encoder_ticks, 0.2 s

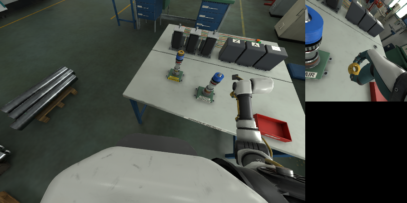R joints 18 34 87 14 -74 32, 509 -501 132, 0 0 -100, 83 -56 0, 36, tips 15 22 124, 24 72 125, 6 73 125, -10 42 56, -22 42 51. Torso joints 462. Base. Camera 58 2 698, 50 6 -86, 11 -99 0
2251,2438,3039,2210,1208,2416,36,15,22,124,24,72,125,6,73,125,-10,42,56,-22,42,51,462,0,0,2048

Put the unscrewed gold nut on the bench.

2227,2426,2959,2199,1304,2413,21,17,49,116,23,58,122,6,59,121,-10,42,57,-22,42,51,462,0,0,2048
